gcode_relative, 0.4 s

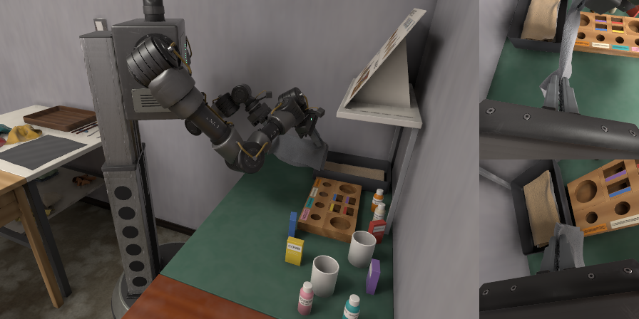R 623 -37 185, 59 -2 -81, -47 -82 -33, 4. L 473 74 188, 64 -30 -71, -53 -84 -13, 4. Base. Camera 199 -1102 668, 10 89 -45, 99 -10 1

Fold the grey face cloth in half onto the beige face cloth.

T1 G91 G1 X0.0 Y0.0 Z0.0 A0.0 B0.0 C0.0 S0.0
T2 G91 G1 X-0.1 Y0.7 Z-0.4 A0.0 B0.0 C0.0 S0.0
M100 (base) 77.9 2.9 4.6
